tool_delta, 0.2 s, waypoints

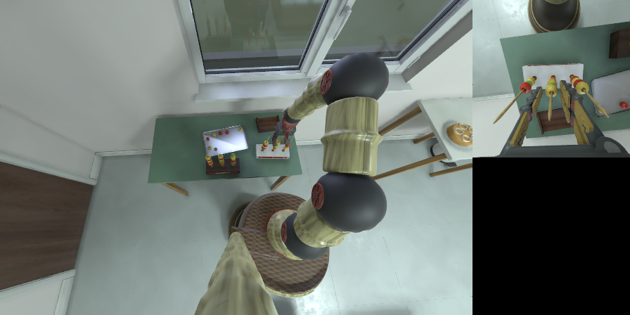R 254 909 451, 0 100 1, -100 0 1, 41. Base. Camera 1083, 0 93 36, 100 0 0

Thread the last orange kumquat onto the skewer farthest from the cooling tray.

R500500485500501502500 B501500500
